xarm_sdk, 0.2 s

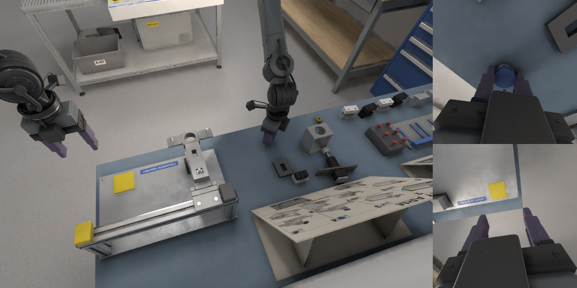R 226 -318 1046, 0 1 -100, 0 -100 -1, 63. L 194 239 824, 0 0 -100, 65 -76 0, 36. Base. Camera 625 -77 1500, -56 15 -82, 28 96 -2
right.set_servo_cartesian([226.3, -318.3, 1046.0, -179.7, -0.2, 0.0])
right.set_gripper_position(574)
left.set_servo_cartesian([193.7, 238.5, 824.0, -179.7, 0.1, 40.2])
left.set_gripper_position(326)
base.move(0.0, 0.0, 0.0)

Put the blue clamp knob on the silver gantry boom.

right.set_servo_cartesian([226.3, -318.5, 1045.9, -179.7, -0.2, 0.0])
right.set_gripper_position(579)
left.set_servo_cartesian([192.8, 238.2, 842.0, -179.9, 0.3, 40.1])
left.set_gripper_position(266)
base.move(-0.1, -0.1, 0.0)
